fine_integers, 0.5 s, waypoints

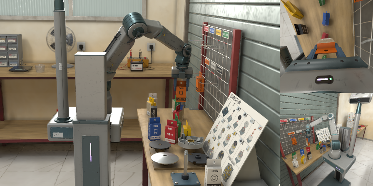R 181 -442 216, 18 -1 -98, -5 -100 0, 53. Base. Camera -1767 -249 674, 97 2 -24, 2 -100 1
18093,-44175,21557,31247,-738,2791,5330,0,0,0

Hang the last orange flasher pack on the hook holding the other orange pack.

24105,-44916,23941,29065,-9973,2593,5078,1,-1,2
